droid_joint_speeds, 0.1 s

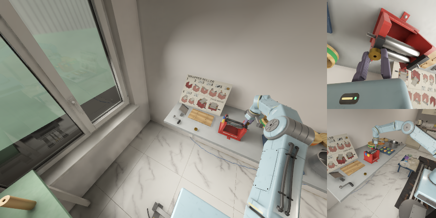R joints 8 63 14 50 -36 81 -57, 752 -36 144, 0 0 -100, -60 80 0, 27. Torso joints 575. Base. Camera 12 226 749, 64 37 -67, 50 -87 0

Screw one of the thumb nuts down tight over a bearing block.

[-0.18, 0.10, -0.41, -0.27, 0.31, 0.17, 1.79, 0.69, 0.000, 0.000, 0.000, 0.00]
